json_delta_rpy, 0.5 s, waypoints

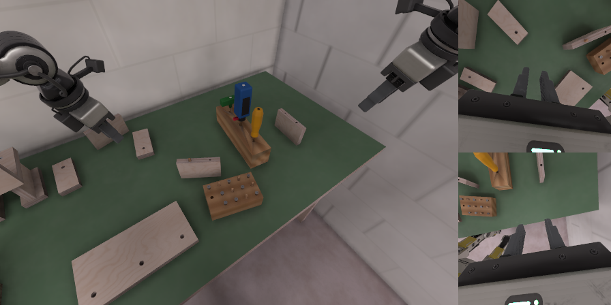R 453 -290 304, 26 14 -96, 57 -82 4, 38. L 454 286 202, 21 -10 -97, -54 -84 -3, 22. Base. Head 0 50. Camera 116 0 538, 64 1 -77, 1 -100 0

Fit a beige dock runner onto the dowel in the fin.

{"right": {"position": {"x": 1.1, "y": 1.8, "z": -0.1}, "rotation": {"roll": -0.1, "pitch": 0.1, "yaw": 0.0}}, "left": {"position": {"x": -0.1, "y": 1.8, "z": -0.9}, "rotation": {"roll": 0.5, "pitch": 0.5, "yaw": -0.3}}, "base": {"forward": -1.7, "left": 0.3, "turn_left": -1.2}, "head": {"pan": 0.1, "tilt": 0.0}}
